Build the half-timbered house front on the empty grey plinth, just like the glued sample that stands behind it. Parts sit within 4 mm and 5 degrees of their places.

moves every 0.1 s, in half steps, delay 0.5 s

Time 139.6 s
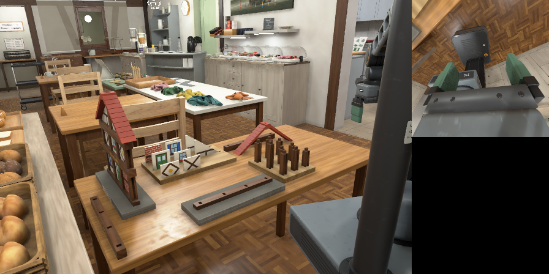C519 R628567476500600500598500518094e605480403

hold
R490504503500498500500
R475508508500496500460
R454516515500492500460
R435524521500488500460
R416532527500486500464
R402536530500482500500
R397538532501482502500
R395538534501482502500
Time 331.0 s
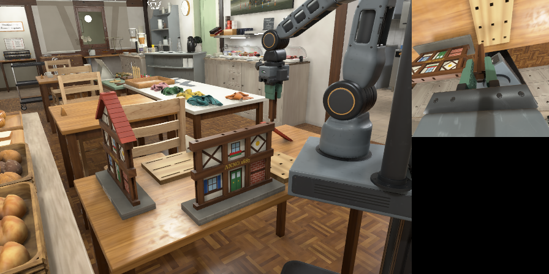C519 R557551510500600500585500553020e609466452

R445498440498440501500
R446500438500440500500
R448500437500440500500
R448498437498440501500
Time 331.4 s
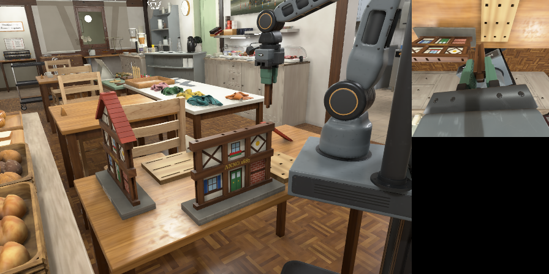C519 R550538503500600501569500572020e613467450

R450498437498440501500
R454498435498442501500
R455500435498442501500
R455502435500442500500
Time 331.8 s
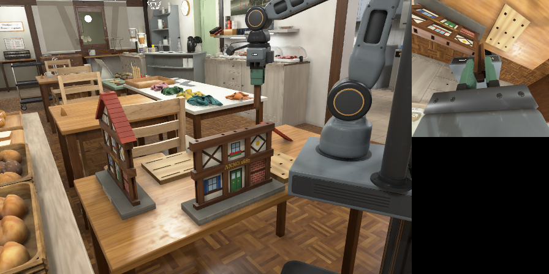C519 R538537490500600500532499595020e613466455

R459512440500446500500
R468522447498454501500
R481526468498472501500
R491522486498488501500
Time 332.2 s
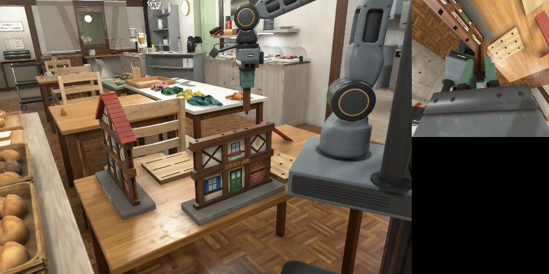C519 R528537476500600500488500599020e608466459

R497514497
R497506499
R500502500
hold
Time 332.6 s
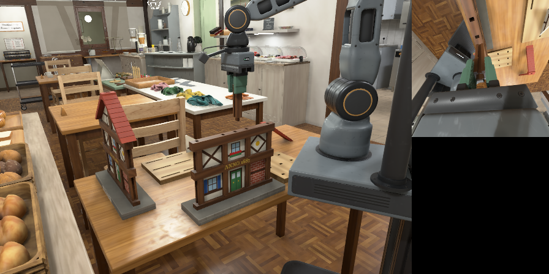C519 R519539463501600500451500587020e601465460

hold
hold
R498502501
R498506501
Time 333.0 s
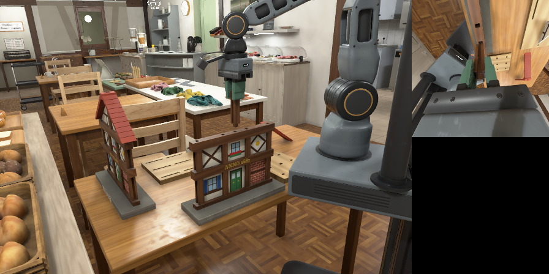C519 R518542462500600499447501585020e599465460

R498510501
R500510500
R500510500
R500510500
R500510500
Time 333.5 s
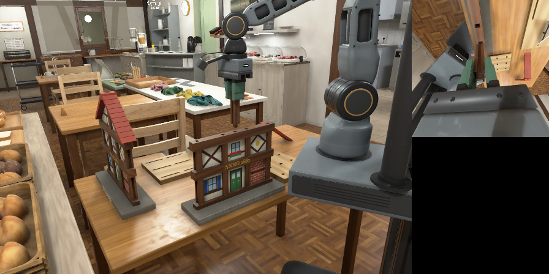C519 R518543462500600499447501585020e599465460

R500510500
R500510500
R500510500
R500510500
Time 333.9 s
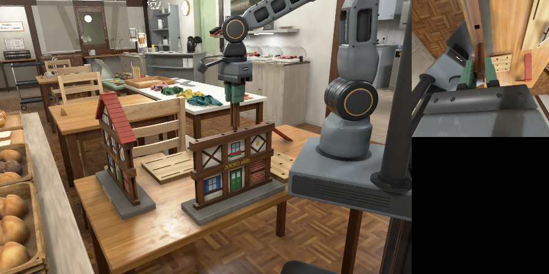C519 R518545462500600499447501585020e598465460

R500510500
R500506500
hold
R500502500
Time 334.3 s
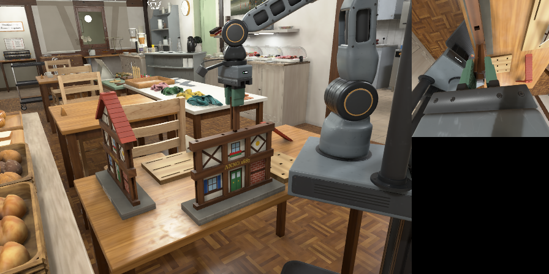C519 R518547462500600499447501585020e597465460

hold
hold
R500502500500500500516
R500500500
hold
